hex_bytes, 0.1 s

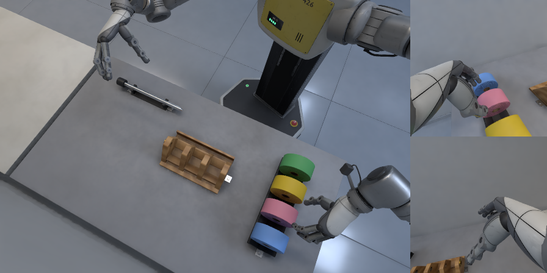R -212 610 463, 35 67 -65, -78 -19 -60, 104, tips 9 -10 133, 25 112 135, 7 113 135, -11 113 131. L 290 782 79, -39 90 20, 45 0 89, 61, tips 12 -12 134, 25 -90 136, 6 -90 135, -11 -91 131. Base. Camera 1734, 1 92 38, 100 -1 0

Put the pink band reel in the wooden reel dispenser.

8008008008008008000008008008008008008008008008008008008007F280588D80080080068A800800800800800800800800800800800800800800800
